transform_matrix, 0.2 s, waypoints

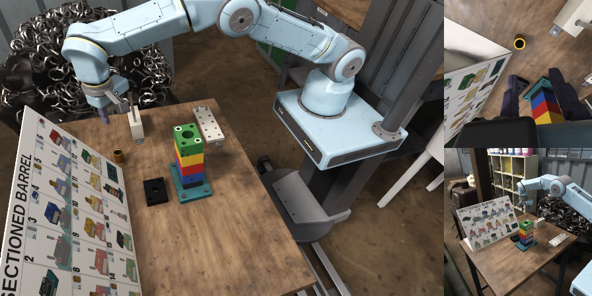R 750 -10 167, 0 0 -100, -75 -66 0, 39. Base. Camera 707 621 667, -29 -63 -72, -93 35 7
matrix: 0.657 -0.754 0.002 0.750 -0.754 -0.657 -0.004 -0.010 0.004 0.001 -1.000 0.167; gripper: 0.039
base: 0.000 0.000 0.000

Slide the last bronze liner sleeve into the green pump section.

matrix: 0.686 -0.727 0.008 0.759 -0.727 -0.686 -0.005 -0.003 0.009 -0.003 -1.000 0.113
